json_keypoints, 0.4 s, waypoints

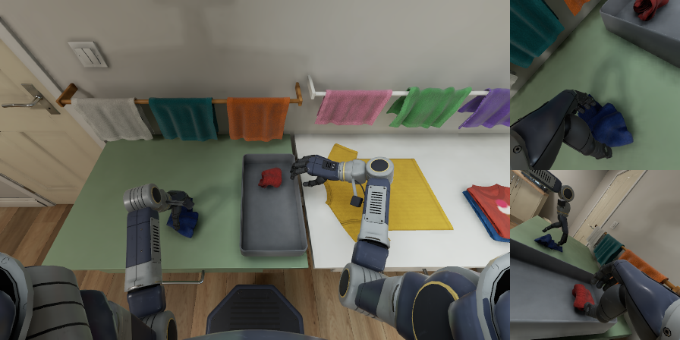R 486 -155 953, 17 44 -88, 33 82 47, 37, tips 15 21 124, 21 73 125, 4 73 125, -13 73 122, -28 76 109. L 399 258 856, -27 2 -96, -96 11 27, 86, tips 15 3 125, 21 -98 126, 4 -99 125, -13 -96 122, -27 -96 106. Base. Head 0 55. Camera 105 0 1559, 57 0 -82, 0 -100 0
{"right": {"points": [465.6, -206.9, 1058.7, 476.9, -177.9, 939.4, 495.4, -131.2, 966.0], "thumb": [14.8, 20.9, 124.4], "index": [21.2, 72.9, 125.2], "middle": [3.9, 72.6, 125.1], "ring": [-12.7, 73.1, 121.7], "little": [-27.7, 75.6, 109.3]}, "left": {"points": [430.7, 255.4, 971.7, 347.8, 263.5, 870.3, 449.6, 252.2, 841.8], "thumb": [15.2, 3.0, 124.9], "index": [21.4, -97.7, 125.6], "middle": [4.2, -98.8, 125.4], "ring": [-12.6, -95.9, 121.6], "little": [-27.5, -96.4, 106.4]}, "base": [0.0, 0.0, 0.000], "head": [0.000, 0.961]}

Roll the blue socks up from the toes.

{"right": {"points": [465.6, -206.9, 1058.6, 476.8, -178.0, 939.2, 495.4, -131.1, 966.0], "thumb": [14.9, 20.8, 124.4], "index": [21.1, 72.2, 125.1], "middle": [4.0, 72.6, 125.1], "ring": [-12.6, 73.2, 121.7], "little": [-27.6, 75.0, 109.3]}, "left": {"points": [439.1, 255.6, 974.3, 359.7, 262.6, 872.8, 450.5, 254.1, 845.7], "thumb": [15.1, -1.5, 124.7], "index": [21.2, -93.4, 125.8], "middle": [4.3, -91.9, 125.4], "ring": [-12.6, -91.2, 121.6], "little": [-27.4, -93.9, 107.6]}, "base": [0.0, 0.1, 0.000]}
